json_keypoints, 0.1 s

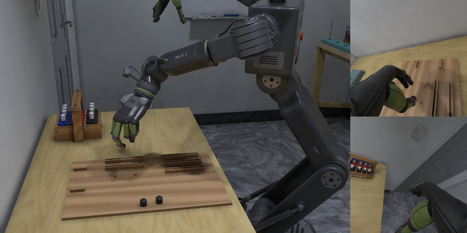R 424 52 386, 0 0 -100, 100 0 0, 96, tips 15 -12 123, 21 106 124, 4 106 125, -13 107 122, -28 104 102. L 339 604 119, 4 -1 -100, -33 -94 0, 26, tips 15 -26 124, 24 -67 125, 6 -68 125, -10 -40 66, -21 -39 59. Base. Camera -165 1526 611, 33 -87 -37, -93 -36 0
{"right": {"points": [424.1, 52.1, 505.6, 365.9, 51.8, 385.7, 481.9, 51.9, 385.5], "thumb": [15.0, -12.0, 123.1], "index": [21.1, 105.7, 124.2], "middle": [4.0, 106.3, 125.3], "ring": [-12.5, 106.7, 121.6], "little": [-28.1, 104.4, 102.2]}, "left": {"points": [334.3, 605.0, 239.4, 330.9, 582.2, 119.4, 346.2, 625.8, 119.6], "thumb": [15.1, -26.2, 124.2], "index": [24.1, -67.2, 125.3], "middle": [6.4, -67.6, 125.0], "ring": [-9.7, -39.8, 65.7], "little": [-21.4, -39.3, 59.4]}, "base": [0.0, 0.0, 0.000]}

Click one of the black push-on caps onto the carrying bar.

{"right": {"points": [423.9, 52.2, 505.7, 365.7, 52.0, 385.8, 481.7, 52.0, 385.6], "thumb": [14.9, -12.0, 123.1]}, "left": {"points": [292.3, 635.5, 229.2, 290.3, 612.2, 109.3, 301.7, 656.8, 109.3], "thumb": [14.8, -26.7, 124.7], "index": [23.6, -66.9, 125.3], "middle": [6.3, -68.4, 125.0], "ring": [-9.8, -39.7, 65.7], "little": [-21.3, -39.1, 58.8]}, "base": [0.1, 0.0, 0.000]}
